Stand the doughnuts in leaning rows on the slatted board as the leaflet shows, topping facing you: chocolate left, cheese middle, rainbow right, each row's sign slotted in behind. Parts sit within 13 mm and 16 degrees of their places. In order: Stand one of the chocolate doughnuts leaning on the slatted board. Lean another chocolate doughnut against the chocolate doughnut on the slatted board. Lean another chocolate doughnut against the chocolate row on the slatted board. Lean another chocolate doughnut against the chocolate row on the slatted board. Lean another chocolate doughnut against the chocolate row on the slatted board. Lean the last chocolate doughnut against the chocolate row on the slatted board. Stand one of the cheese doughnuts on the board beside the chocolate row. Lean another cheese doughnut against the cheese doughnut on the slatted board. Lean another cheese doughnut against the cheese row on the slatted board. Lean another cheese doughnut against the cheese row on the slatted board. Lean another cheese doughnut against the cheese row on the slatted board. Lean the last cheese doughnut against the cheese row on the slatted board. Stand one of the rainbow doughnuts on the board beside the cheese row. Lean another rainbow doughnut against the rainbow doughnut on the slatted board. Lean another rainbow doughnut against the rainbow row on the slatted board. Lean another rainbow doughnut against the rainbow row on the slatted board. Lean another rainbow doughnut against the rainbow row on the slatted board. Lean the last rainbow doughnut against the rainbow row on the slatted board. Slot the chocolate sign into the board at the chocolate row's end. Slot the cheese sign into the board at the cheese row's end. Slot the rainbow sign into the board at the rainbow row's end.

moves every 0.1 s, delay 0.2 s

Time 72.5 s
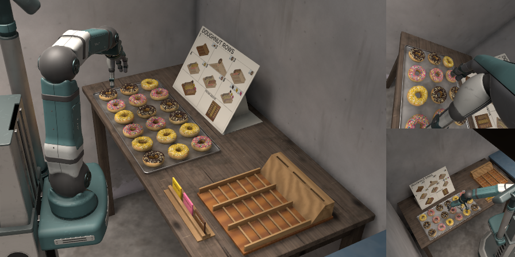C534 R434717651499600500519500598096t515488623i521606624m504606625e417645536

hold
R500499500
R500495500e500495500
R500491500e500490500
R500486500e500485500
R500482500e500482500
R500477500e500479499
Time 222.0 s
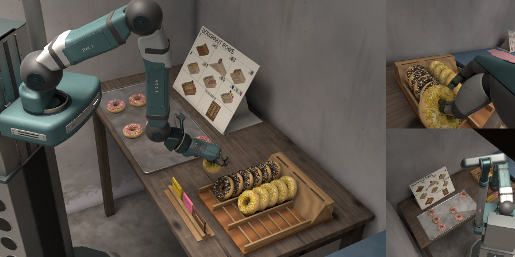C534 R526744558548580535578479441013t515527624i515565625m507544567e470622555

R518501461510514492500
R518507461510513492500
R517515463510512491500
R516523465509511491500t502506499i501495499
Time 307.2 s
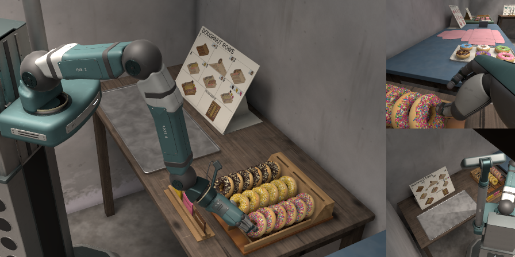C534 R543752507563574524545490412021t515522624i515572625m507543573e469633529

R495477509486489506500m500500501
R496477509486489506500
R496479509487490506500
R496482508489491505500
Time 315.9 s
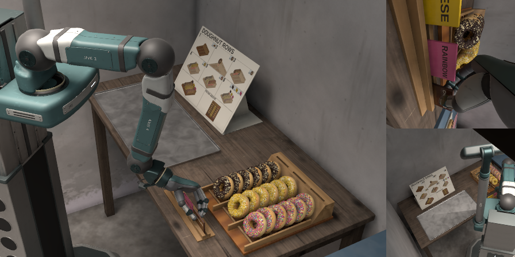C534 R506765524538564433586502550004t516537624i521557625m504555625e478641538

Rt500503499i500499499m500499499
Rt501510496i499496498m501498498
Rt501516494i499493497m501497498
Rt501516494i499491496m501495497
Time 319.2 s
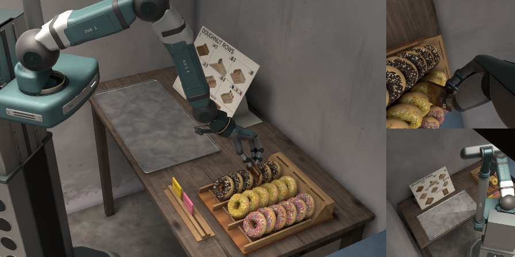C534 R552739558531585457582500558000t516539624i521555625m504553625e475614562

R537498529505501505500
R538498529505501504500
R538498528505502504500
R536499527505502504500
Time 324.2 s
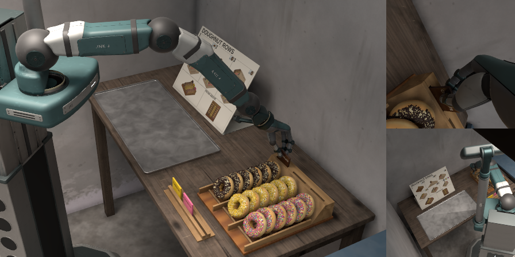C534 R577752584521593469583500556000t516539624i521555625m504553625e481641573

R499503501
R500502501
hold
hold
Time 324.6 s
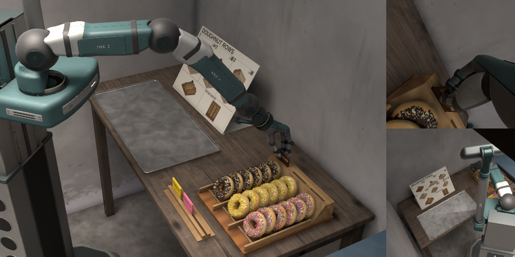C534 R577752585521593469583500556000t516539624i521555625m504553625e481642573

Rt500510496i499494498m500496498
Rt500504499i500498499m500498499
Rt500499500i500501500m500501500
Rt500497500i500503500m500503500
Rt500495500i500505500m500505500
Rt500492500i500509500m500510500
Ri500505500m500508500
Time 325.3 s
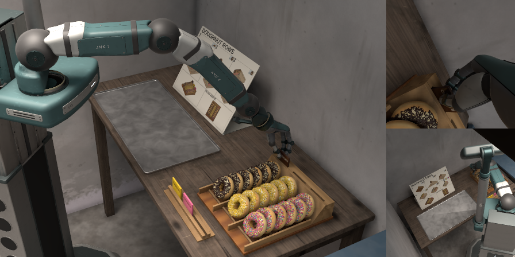C534 R577753585521593469583500556006t516536624i521558625m504556625e481642573

Rt500496500
R500498500
R499489500
R498478499
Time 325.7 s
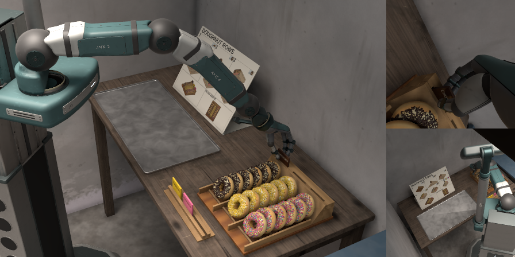C534 R577753585521593469583500556019t516530624i521563625m504564625e481642573

R490466497t499500500
R480462494
R465470489499500500500
R453485485
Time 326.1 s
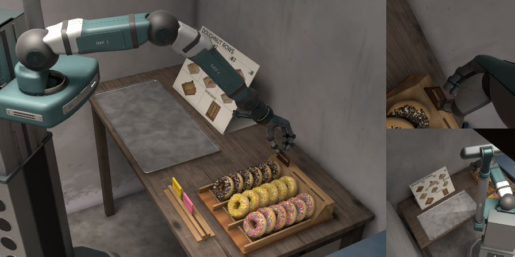C534 R574743584521593469583500556019t515530624i521563625m504564625e479627573

R447498483499501500500
R446506483
R446510483
R446511483499502501500
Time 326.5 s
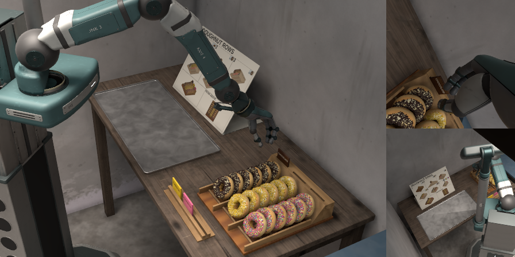C534 R552738578522592468583499555019t515530624i521563625m504564625e474612570

R447511482
R447511482499502500500
R447512483499502500500
R447511483499502500500
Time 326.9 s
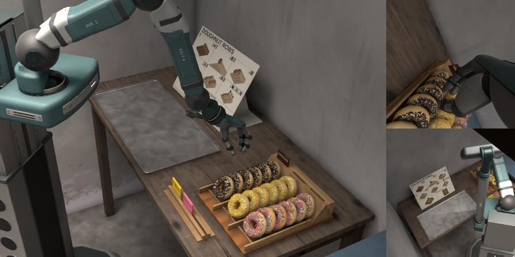C534 R533741572521592467584500554019t515530624i521563625m504564625e472608568

R447511483499502500500
R447511483499503500500
R449511483499503501500
R452510484499503501500
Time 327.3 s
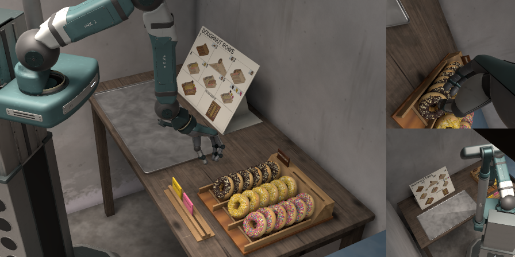C534 R511746565521591466586500552019t515530624i521563625m504564625e472609565

R459509486500503500500
R469507489500503500500
R483504494
hold
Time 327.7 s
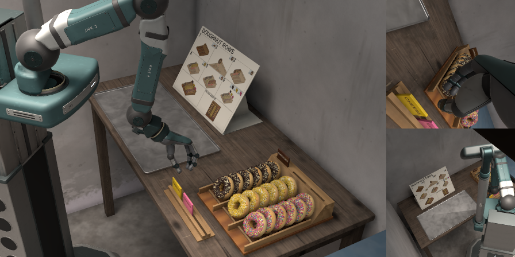C534 R492750559520591464588500548019t515530624i521563625m504564625e475614561

R499500499
hold
hold
hold
R501510499
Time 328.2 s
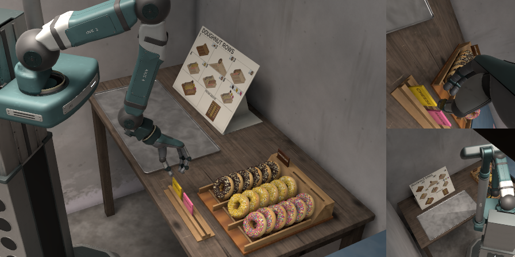C534 R489750558519591464588500547019t515530624i521563625m504564625e475614561

R502520499
R502526499499500500500
R502525499
R501521499
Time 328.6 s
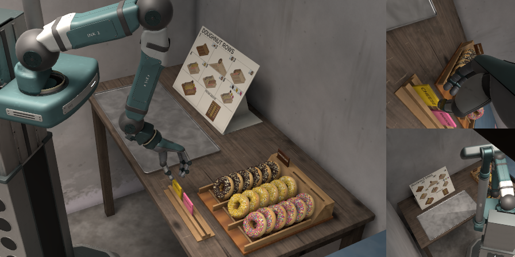C534 R490757558519591464588501547019t515530624i521563625m504564625e478621560

R500516500500500499500
R500510500
hold
hold
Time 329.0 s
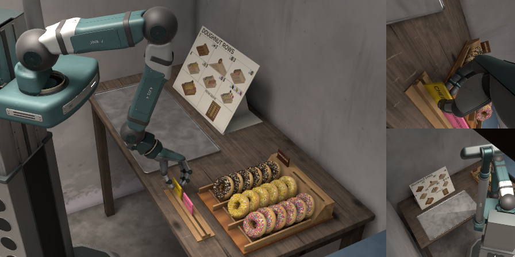C534 R490764558520591463588500547019t515530624i521563625m504564625e480629560

hold
Rt500504500i500498500m500496500
hold
Rt500504500i500497500m500496500
Rt500504500m500496500
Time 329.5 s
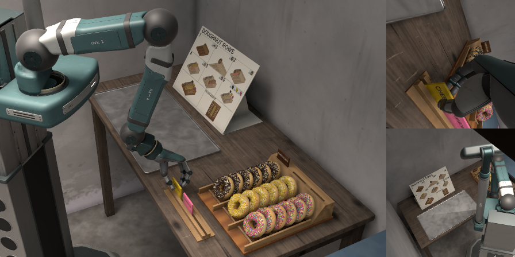C534 R490764558520591463588500547014t515532624i521562625m504561625e480630560

Rt500504500i500497500m500496500
Rt500504500m500496500
Rt500504500i500497500m500495500
Rt500504500i500497500m500496500
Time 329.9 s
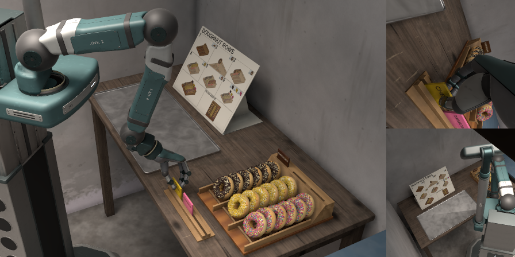C534 R490764558520591463588500547007t515536624i521559625m504557625e480630560

Rt500499500i500497501m501500500
Ri500497501m500501500
R500500500i500496501
Rt500502500i500498500m500499500
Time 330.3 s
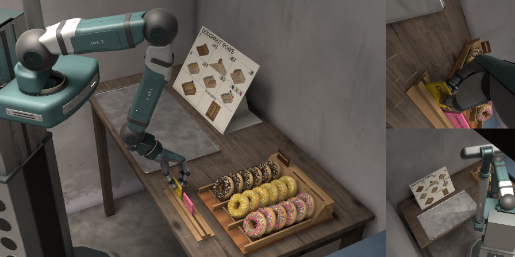C534 R490764558520591463588500547004t515537625i521556626m504556625e480629560

Rt501508498i499496498m500497499
Rt501514496i499493496m500495498
Rt502517494i499490495m500495497
Rt501515494
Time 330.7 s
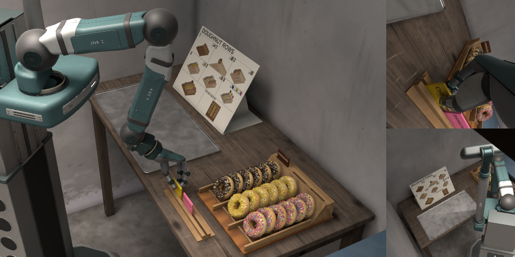C534 R490764558520591463588500547002t515538624i521554626m504555625e480629560

R500496500m501495498
R499490501
R499483501
R500478500
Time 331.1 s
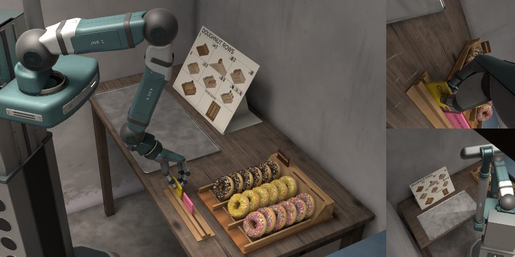C534 R490763558520591463588500547000t515539624i521554625m504555625e479628560

R500473500
R500468500500500501500
R500467500
R500471499
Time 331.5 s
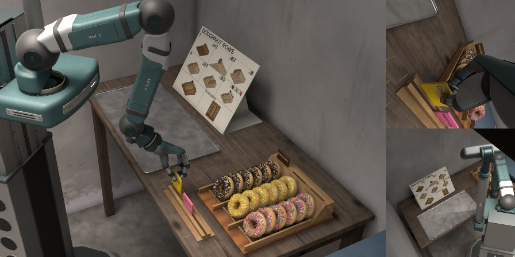C534 R490751558519591464588500547000t515539624i521554625m505555625e476616561

R500480499
R500491499
hold
Rm500494497
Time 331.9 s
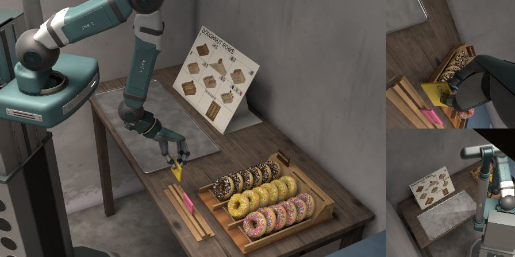C534 R490743558519591463588500547000t515539624i521554625m505555625e471606560

R500500500
R504497500
R513493500500500499500
R525491501
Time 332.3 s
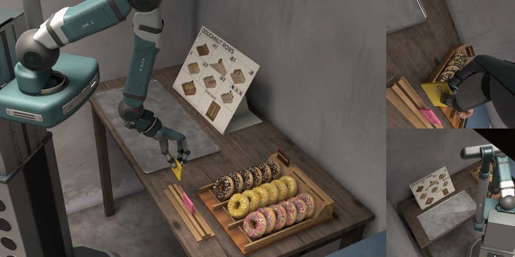C534 R490743558519591463588501547000t515539624i521554625m504554625e471605560

R536493501500499499500
R545495502
R551497502
R553498502500500499500
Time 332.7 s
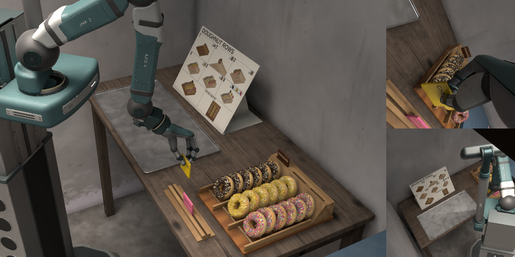C534 R504740559520591463588500548000t515539624i521554625m504554625e469602561

R552499503
R552499503500499499500
R553499503
R553500503500500498500
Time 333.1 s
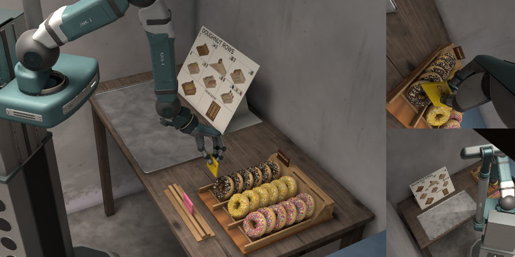C534 R526739559521591464588499548000t515539624i521554625m504554625e470605561

R553499503
R552499503
R552499503500500499500
R553500503
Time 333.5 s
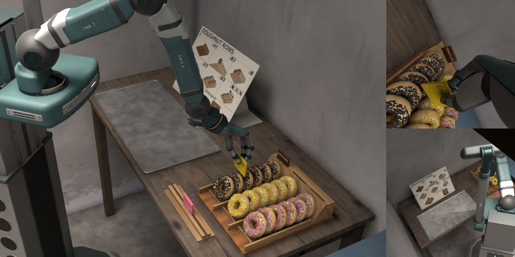C534 R546739560522591464587498549000t515539624i521554625m504554625e474612562

R553500503500500498500
R552500503
R551500503500500498500
R548502503
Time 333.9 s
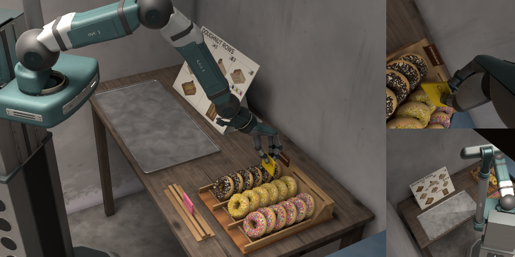C534 R568739561523590464587497549000t515539624i521554625m504554625e478623562

R542507502
R530511502
R515516501t501515495i500491497m500494497
R504514501
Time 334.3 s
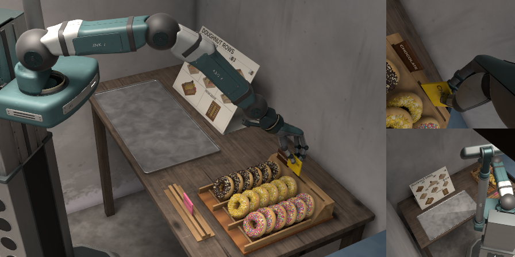C534 R587741562524590464587496549000t515539624i521554625m504554625e481640562

R500508500
R500502500500500499500
R499501500500500499500
hold
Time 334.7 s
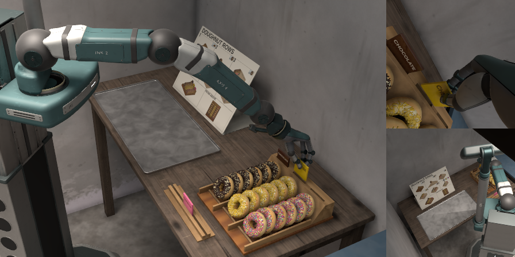C534 R589745562525590464587496549000t515539624i522554626m504554625e482645562

hold
R499500501499499499500
R499501502498498499500
R499502501
